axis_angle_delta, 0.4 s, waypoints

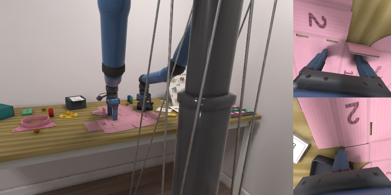R 557 -180 792, 0 -1 -100, 0 100 -1, 0. L 535 65 795, 0 0 -100, 100 0 0, 84. Base. Camera -453 419 1194, 82 -51 -25, -52 -86 3

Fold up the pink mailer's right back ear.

right position: 0.0 0.6 1.1; rotation: 0.95 0.11 0.28 0.6
left position: -0.1 0.0 -0.8; rotation: -0.57 0.70 0.43 0.4; gripper: 8.4
base: 0.0 0.0 0.0
